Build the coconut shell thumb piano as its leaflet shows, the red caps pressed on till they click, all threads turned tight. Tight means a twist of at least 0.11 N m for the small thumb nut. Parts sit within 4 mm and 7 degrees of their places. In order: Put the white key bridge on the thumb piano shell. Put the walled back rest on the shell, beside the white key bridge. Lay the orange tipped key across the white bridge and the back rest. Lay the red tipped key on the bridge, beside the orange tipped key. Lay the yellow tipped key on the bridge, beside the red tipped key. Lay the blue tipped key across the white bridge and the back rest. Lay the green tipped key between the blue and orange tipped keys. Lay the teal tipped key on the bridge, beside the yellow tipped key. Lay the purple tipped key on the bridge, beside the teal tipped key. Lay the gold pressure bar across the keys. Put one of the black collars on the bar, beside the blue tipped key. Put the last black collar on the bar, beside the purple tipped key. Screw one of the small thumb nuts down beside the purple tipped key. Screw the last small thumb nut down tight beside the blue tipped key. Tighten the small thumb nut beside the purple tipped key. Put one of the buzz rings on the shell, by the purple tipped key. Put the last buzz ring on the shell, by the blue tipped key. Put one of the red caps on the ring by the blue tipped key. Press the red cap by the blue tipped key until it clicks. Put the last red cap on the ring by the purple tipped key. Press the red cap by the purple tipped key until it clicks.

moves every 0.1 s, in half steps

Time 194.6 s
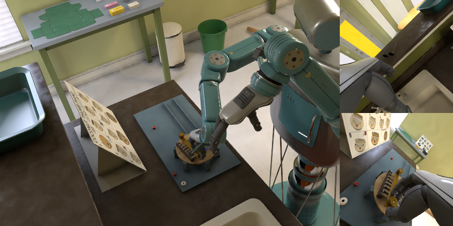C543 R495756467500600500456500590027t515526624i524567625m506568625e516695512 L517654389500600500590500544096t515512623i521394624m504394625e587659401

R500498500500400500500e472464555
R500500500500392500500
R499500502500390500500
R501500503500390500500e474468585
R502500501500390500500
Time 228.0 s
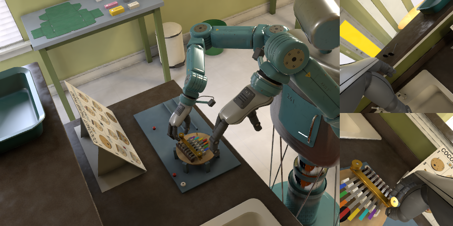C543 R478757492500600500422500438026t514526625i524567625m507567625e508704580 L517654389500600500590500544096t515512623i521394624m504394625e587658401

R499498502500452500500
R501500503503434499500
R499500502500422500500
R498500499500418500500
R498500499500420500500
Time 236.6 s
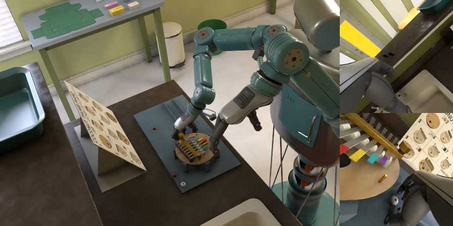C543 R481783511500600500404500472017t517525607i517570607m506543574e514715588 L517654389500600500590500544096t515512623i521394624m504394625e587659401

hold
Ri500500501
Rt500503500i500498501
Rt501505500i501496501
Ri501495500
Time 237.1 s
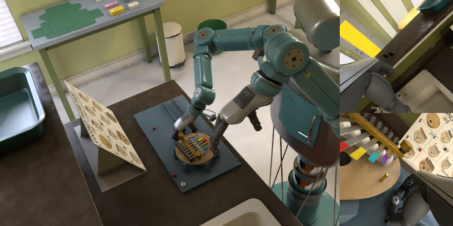C543 R480783511500600500404500472012t517528607i518567608m506543574e514715588 L517654389500600500590500544096t515512623i521394624m504394625e587659401

Ri500495500
Ri500495500
Rt500501500i500495500
Rt500502500i500495500
Rt500503500i500495500
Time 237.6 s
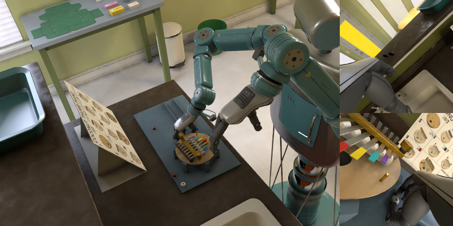C543 R481783511500600500404500472007t517530606i518561608m506543574e514716588 L517654389500600500590500544096t515512623i521394624m504394625e587659401

Rt500500499i500499500
Rt500502499i500498499m500500499
Rt501504498i501496498m500500497
Ri501496498
R502500501t500505498i501494498m500500497
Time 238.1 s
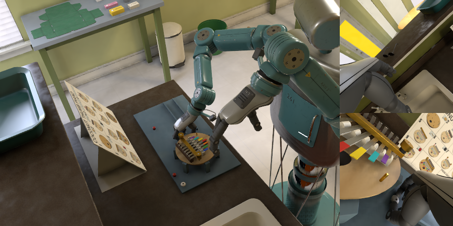C543 R481784511500600500404500472005t518532606i518560607m506543571e514716588 L517654389500600500590500544096t515512623i521394624m504394625e587659401

R502492501m500500497
R500482500m500500497
R498462499m500500497
R502444496500502500500e497472503
R514430489500510500500m500500497e491472491
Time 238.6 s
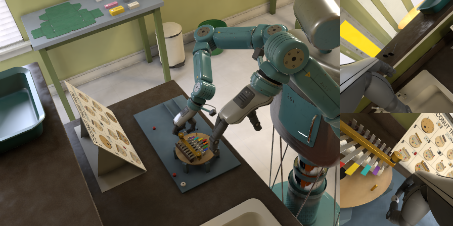C543 R481774510500600500404500473005t518532606i518561608m506543567e514712589 L517653389500600500590500544096t515512623i521394624m504394625e587658401

R524424481500520500500e483474475
R532438473501526498500i501493497m500500497
R535454468501530498500
R538474467500532500500
R537486469500530500500m500501499
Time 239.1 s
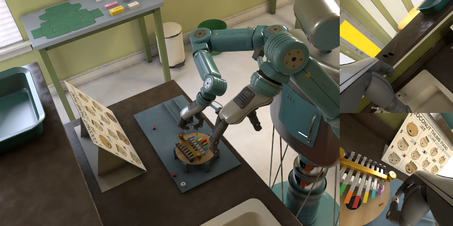C543 R490762503500600500400500498005t518532606i518560608m506543564e508709578 L517654389500600500590500544096t515512623i521394624m504394625e587658401

R529498476502522501500
R518504484502516501500
R509506491
hold
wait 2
R500502500502500501500
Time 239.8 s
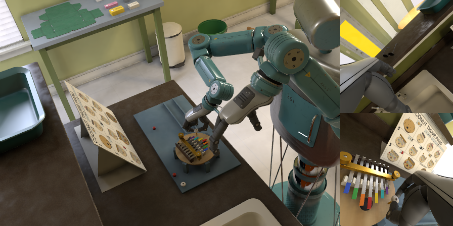C543 R493762500500600500400500508005t518532606i518560608m506544563e506711570 L517653389500600500590500544096t515512623i521394624m504394625e587658401

R500508500506500505500
R500512500511500510500
R503512499
R503512499
R500512500
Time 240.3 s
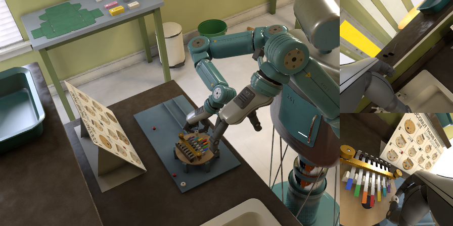C543 R493765500495600506400495508005t518532606i518560608m506544563e506712567 L517654389500600500590500544096t515512623i521394624m504394625e587658401

R500512500
R500512500
R500512500
R500512500
R500508500e499496497
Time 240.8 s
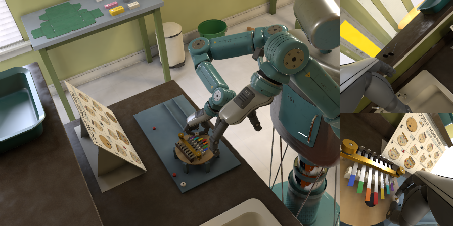C543 R493768500495600506400495507005t518532606i518560608m506544563e506714567 L517654389500600500590500544096t515512623i521394624m504394625e587658401

hold
hold
Rt499503499m500501500
Rt500501499i501497498
Rt500499500i500501500m500499500
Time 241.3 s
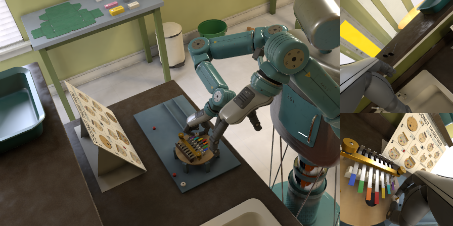C543 R493768500495600506400495508005t518532606i518560608m506545563e506713567 L517654389500600500590500544096t515512623i521394624m504394625e587659401

Rm500499500
Rt500498500i500502500
Rt500497501i500502500
Rt499495500i499504500
Rt499493501i499506499m500499505
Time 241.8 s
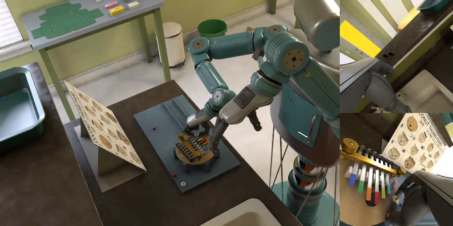C543 R493768500495600506400495508010t518529606i518564608m506544563e506713567 L517654389500600500590500544096t515512623i521394624m504394625e587659401

Ri499504500m500499507
Ri500502500m500500508
Rt500497500m500500506
R500494500m500500504
R500482500t500496500i500502500
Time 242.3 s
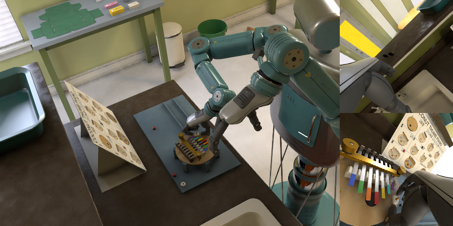C543 R493768500496600506400495507017t517523606i517568608m506543573e506713567 L517654389500600500590500544096t515512623i521394624m504394625e587659401

R499464497500498500500t500499500m500500501
R498452495500496500500t500502500
R492454479500480500500
R484466457500458500500
R479478442499440497500m500501501
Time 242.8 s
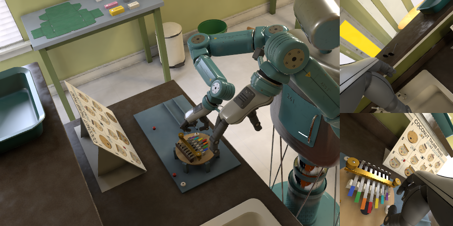C543 R492758495495600505400495492017t517524606i517570608m506543574e505708567 L517653389500600500590500544096t515512623i521394624m504394625e587658401

R476486434499432497500e500482504
R476492429499428497500e499484502
R476496429497428497500e499490497
R474500428497428497500
R474504428497428497500
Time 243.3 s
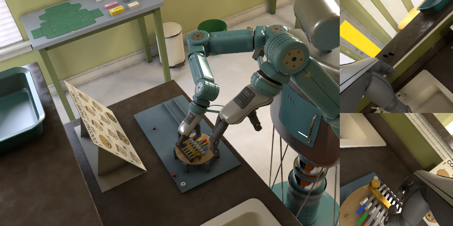C543 R485756477496600502424498435018t517524606i517570608m506544575e505705566 L517653389500600500590500544096t515512623i521394624m504394625e587658401

R475508426499428497500
R474512428500428496500
R474518428500428496500
R474524428499430497500
R476538434498436499500
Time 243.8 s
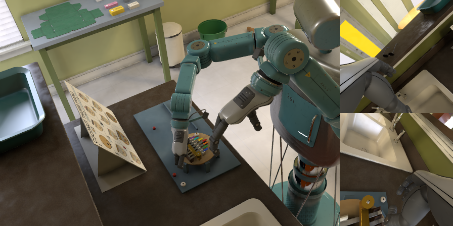C543 R479760458500600501479501402018t517524606i517570608m506544575e504708550 L517654389500600500590500544096t515512623i521394624m504394625e587658401

R480552444500446500500
R488558464500464500500
R496554485
R498536499
R498516504499500502500
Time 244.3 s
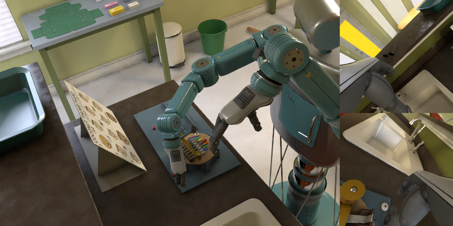C543 R476772450500600500506500400018t517524606i517570608m506544575e508716535 L517654389500600500590500544096t515512623i521394624m504394625e587659401

hold
R500500500
hold
R499504502
R497522501
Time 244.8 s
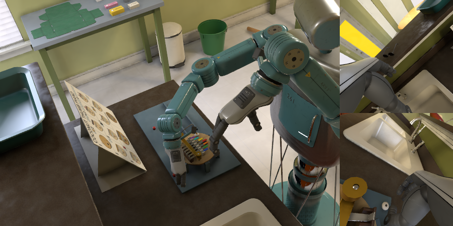C543 R476773450500600500506500400018t517524606i517570608m506544575e508717535 L517654389500600500590500544096t515512623i521394624m504394625e587658401

R497538501
R498542499
R498538499
R500532500
R499522502
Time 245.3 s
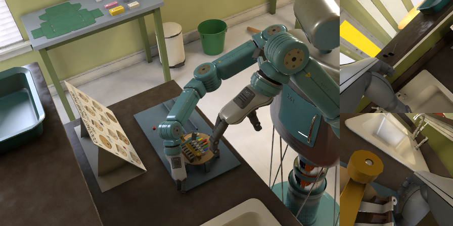C543 R476782450500600500506500400018t517524606i517570608m506544575e510722533 L517654389500600500590500544096t515512623i521394624m504394625e587658401

hold
hold
Rt500501500i500499500
Rt500505500i500495500
hold
Ri500495500
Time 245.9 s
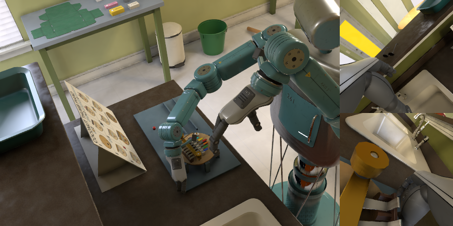C543 R476783450500600500506500400011t517528606i517566607m506544575e510722532 L517654389500600500590500544096t515512623i521394624m504394625e587659401

Rt500502500i500495500
hold
Rt500502500i500496500
Rt500503500i500496501
Ri500496501
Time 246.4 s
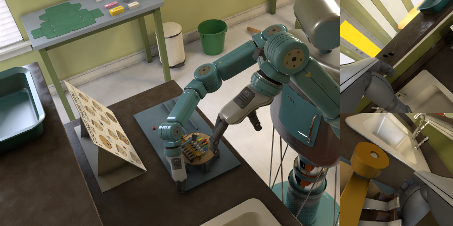C543 R476783450500600500506500400006t517531607i518561608m506544574e510722532 L517654389500600500590500544096t515512623i521394624m504394625e587658401

Rt500500499i500499499
Rt501502498i501498498m500500498
Rt501504497i501496497m500500497
Rm500500497
R501492498t500505498i501494498m500500497
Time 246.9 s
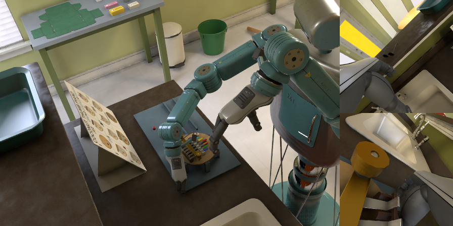C543 R476783450500600500506500400005t518532606i518561607m506544572e510722533 L517654389500600500590500544096t515512623i521394624m504394625e587659401

R501482498m500500497e494484504
R502456501m500500497
R506432507500502500500t500504498m500500497
R517414517500506500500
R529406527500510500500m500500497
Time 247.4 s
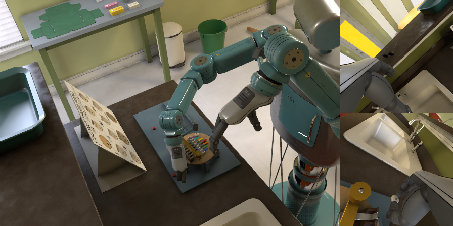C543 R478768452499600500503500400005t518532606i518561608m506544567e506715539 L517654389500600500590500544096t515512623i521394624m504394625e587658401

R545414541501512498500e482446577
R560428552499516497500m500500497
R572450562499520497500
R581470568501524498500
R581498568501524498500m500501498
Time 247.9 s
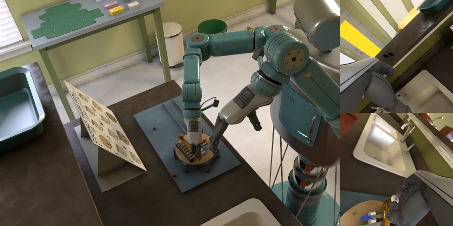C543 R495753467499600500486500401005t518532606i518561608m506544564e504704561 L517654389500600500590500544096t515512623i521394624m504394625e587659401

R575524566501522498500
R557540548501516498500
R533544529501508498500e507514528
R515534511501504498500
hold
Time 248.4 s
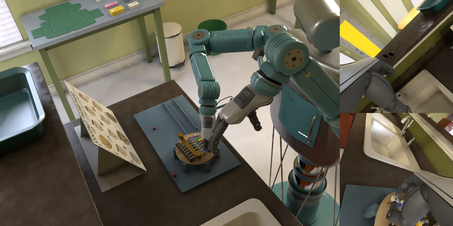C543 R506762476500600500475500403005t518532606i518561608m506545562e506707572 L517654389500600500590500544096t515512623i521394624m504394625e587658401

hold
R500500500
hold
R500502500
R499506502497500503500
R499510502493500506500
R499512502494500504500
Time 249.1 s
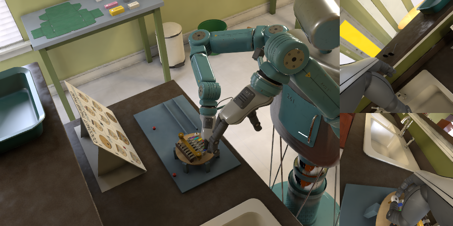C543 R506763477498600498475498403005t518532606i518561608m506545562e507708573 L517654389500600500590500544096t515512623i521394624m504394625e587658401

R500512500
R500512500
R500512500
R500512500
R500512500
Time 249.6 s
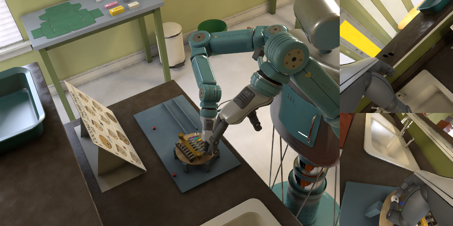C543 R506766477498600497476496403005t518532606i518561608m506545562e507710574 L517654389500600500590500544096t515512623i521394624m504394625e587658401

R500512500
R500510500
hold
hold
Rt500503499
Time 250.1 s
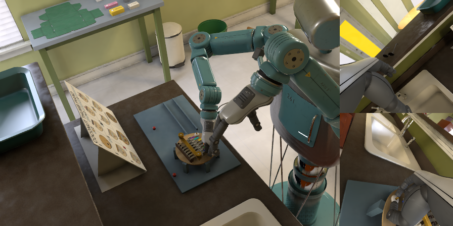C543 R506768477498600497476496403005t518532606i518561608m506545562e507711574 L517654389500600500590500544096t515512623i521394624m504394625e587658401

Rt500501500i500497499
Rt500499500i500501500
hold
R500500500t500498500i500502500
Rt500497501i500502500
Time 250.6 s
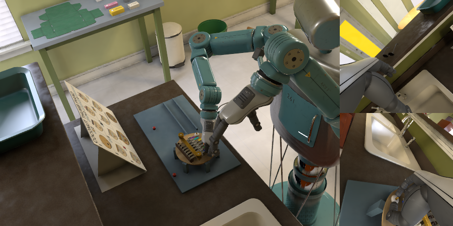C543 R506768477498600497476496403008t518531606i518563608m506545562e507711574 L517654389500600500590500544096t515512623i521394624m504394625e587658401

Rt500495500i500505500m500500501
Rt499494500i499505499m500499505
Rt499495500m500499506
Rt499498500i499501500m500500506
Rm500500506
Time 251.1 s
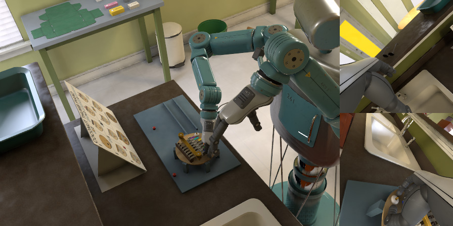C543 R506768477498600497476496403016t517525606i517568608m506544569e507711574 L517654389500600500590500544096t515512623i521394624m504394625e587658401

R500492500t500501500m500500505
R498482499i500499500m500499504
R491464496500498500500t500502499i500498499
R482450492500494500500t500501500i500499500
R457448482502488501500t500502499i500498499
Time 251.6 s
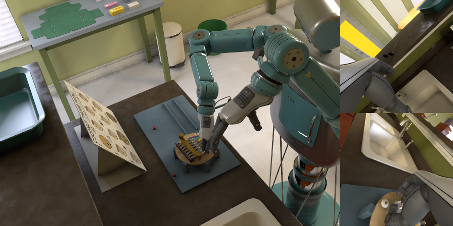C543 R503760475498600497478496402013t517526606i517566607m506543574e507708573 L517653389500600500590500544096t515512623i521394624m504394625e587658401

R431456472503480499500t500501500i500501500
R412472466503476497500
R405490462503474499500i500501501
R406510461503472499500
R409528464502474501500
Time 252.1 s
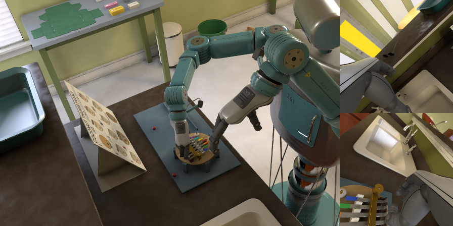C543 R480757466500600499501499400013t517527606i517567608m506543574e504706559 L517653389500600500590500544096t515512623i521394624m504394625e587658401

R419550469502478501500
R434566476502482501500
R457566484502488501500
R479554493
R492532498
